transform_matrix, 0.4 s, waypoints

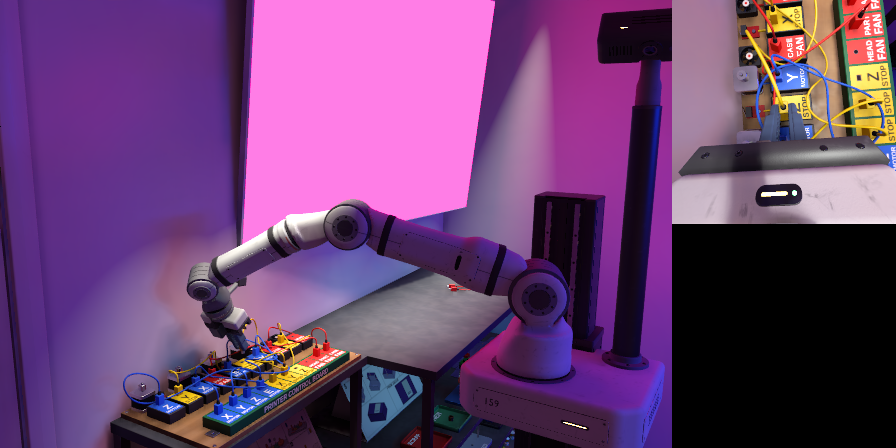R 205 -681 90, -53 -3 -85, -4 100 -1, 11. Base. Camera 1260 349 654, -81 -56 -18, -57 82 0
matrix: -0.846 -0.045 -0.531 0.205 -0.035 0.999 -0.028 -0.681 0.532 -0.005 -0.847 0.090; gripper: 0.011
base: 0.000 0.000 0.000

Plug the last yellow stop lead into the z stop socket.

matrix: -0.845 -0.049 -0.533 0.205 -0.038 0.999 -0.031 -0.681 0.534 -0.005 -0.845 0.084; gripper: 0.000
base: 0.000 0.000 0.001
